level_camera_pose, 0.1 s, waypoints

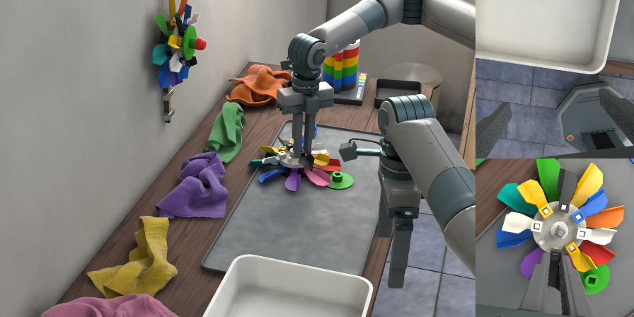R 159 964 1679, 0 100 0, 94 0 34, 15. L 258 821 1074, 0 100 0, 3 0 100, 128. Camera 1048, 0 51 86, 100 0 0
R540741670500600500594500534015 L565705518500600500503500600128

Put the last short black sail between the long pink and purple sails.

R539743670500600500594500533000 L565705519500600500503500600128
